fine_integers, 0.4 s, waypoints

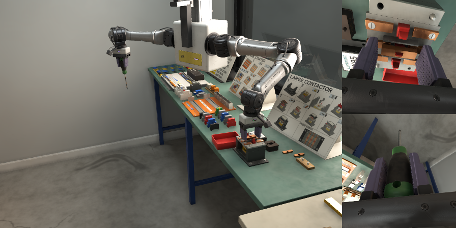R 419 -241 316, 0 0 -100, 48 -87 0, 31. L 304 631 108, 0 0 -100, 92 -39 0, 57. Base. Camera 1296 1376 763, -55 -73 -40, -78 62 -7
41864,-24055,31553,30393,7863,41,3145,30406,63141,10759,26220,17286,-42,5736,0,0,0

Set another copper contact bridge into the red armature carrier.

41868,-24056,31583,30392,7863,39,0,28355,64922,13339,26218,17287,-30,6036,0,-4,0
